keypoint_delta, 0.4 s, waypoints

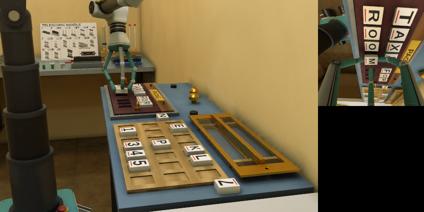R -138 310 1258, 7 92 -39, 95 -18 -24, 39, tips 0 -28 199, 25 16 200, -17 10 198. Base. Camera 360, 0 29 96, 100 0 0

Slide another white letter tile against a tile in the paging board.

R498507505519497493490501502t500505499i495493498m500500500 B500500500
